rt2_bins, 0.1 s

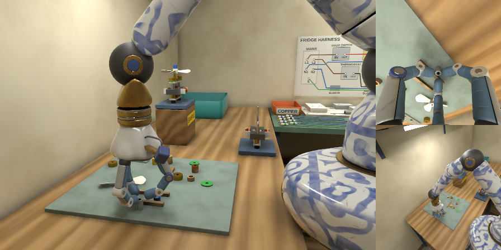R 481 157 30, 1 0 -100, 87 50 1, 18, tips 0 -17 132, 15 9 132, -15 8 133. Base. Camera 211 558 290, 37 -90 -24, -92 -38 -1

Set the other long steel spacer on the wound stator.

0 128 128 125 128 128 128 222 128 128 128 128 128 128 128 128 128 128 128 128
